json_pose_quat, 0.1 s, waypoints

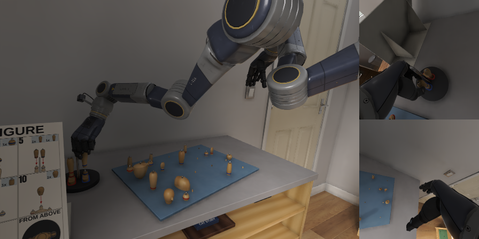R 507 -64 369, 0 0 -100, 100 0 0, 96, tips 15 -12 123, 21 106 124, 4 106 125, -13 107 122, -28 104 102. L 450 612 107, 18 7 -98, 86 -50 12, 9, tips 15 -30 124, 16 -62 125, 7 -45 63, -10 -43 56, -22 -42 51. Base. Camera -250 414 394, 95 -20 -22, -19 -98 4
{"right": {"position": [0.507, -0.064, 0.369], "rotation": [0.000, -0.707, -0.707, 0.001], "gripper": 0.096, "thumb": [0.015, -0.012, 0.123], "index": [0.021, 0.106, 0.124], "middle": [0.004, 0.106, 0.125], "ring": [-0.013, 0.107, 0.122], "little": [-0.028, 0.104, 0.102]}, "left": {"position": [0.450, 0.612, 0.107], "rotation": [0.015, 0.860, 0.501, 0.095], "gripper": 0.009, "thumb": [0.015, -0.030, 0.124], "index": [0.016, -0.062, 0.125], "middle": [0.007, -0.045, 0.063], "ring": [-0.010, -0.043, 0.056], "little": [-0.022, -0.042, 0.051]}, "base": [0.000, 0.000, 0.000]}

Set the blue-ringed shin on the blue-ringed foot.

{"right": {"position": [0.507, -0.063, 0.369]}, "left": {"position": [0.450, 0.613, 0.093], "gripper": 0.000, "thumb": [0.016, -0.041, 0.121], "index": [0.017, -0.051, 0.122], "little": [-0.022, -0.042, 0.050]}, "base": [0.001, 0.000, 0.000]}
